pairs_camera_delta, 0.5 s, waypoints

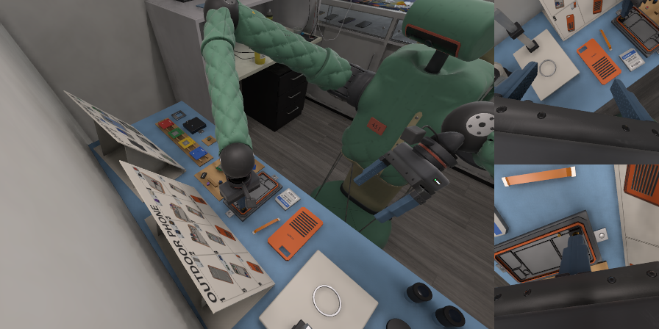R -17 125 705, 4 65 76, -82 45 -35, 0. L 267 69 479, -62 64 45, 7 -53 85, 110. Base. Camera 1483, -4 -66 -75

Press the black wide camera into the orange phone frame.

R: position x=-9 y=-18 z=-4 rotation rx=+0.9 ry=+14.1 rz=+16.2 grip=+4 | L: position x=+0 y=+0 z=+0 rotation rx=-0.1 ry=+0.1 rz=-0.1 | base forward=+0 left=+0 turn_left=+0.0
